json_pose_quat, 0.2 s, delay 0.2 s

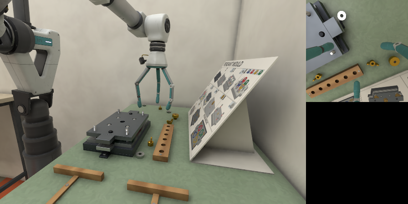R 592 5 908, -2 -2 -100, 86 52 -2, 112, tips 0 -62 200, 55 32 200, -54 31 200. Base. Camera 700 -579 1066, -19 95 -24, 98 20 2
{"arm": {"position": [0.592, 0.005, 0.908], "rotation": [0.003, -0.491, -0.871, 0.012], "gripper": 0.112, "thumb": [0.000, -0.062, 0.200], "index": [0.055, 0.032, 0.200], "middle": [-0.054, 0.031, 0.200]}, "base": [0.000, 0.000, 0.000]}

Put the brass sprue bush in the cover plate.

{"arm": {"position": [0.654, 0.067, 0.905], "rotation": [0.000, -0.477, -0.879, 0.004], "gripper": 0.077, "thumb": [0.000, -0.044, 0.200], "index": [0.039, 0.022, 0.200], "middle": [-0.037, 0.021, 0.200]}}
